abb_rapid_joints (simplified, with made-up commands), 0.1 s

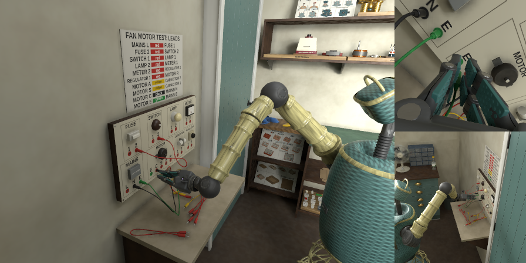R joints 135 -9 35 96 -123 -74 -85, 902 58 958, 91 -39 -13, -22 -73 64, 10. Torso joints 421. Base. Camera 617 921 1500, 15 -93 -34, -99 -17 2
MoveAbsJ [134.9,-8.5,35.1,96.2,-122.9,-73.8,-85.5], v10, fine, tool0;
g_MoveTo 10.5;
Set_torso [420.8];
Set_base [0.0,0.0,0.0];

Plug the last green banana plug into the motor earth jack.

MoveAbsJ [134.2,-8.4,34.4,95.0,-123.5,-72.9,-85.5], v150, fine, tool0;
g_MoveTo 0.0;
Set_base [0.1,0.0,0.0];
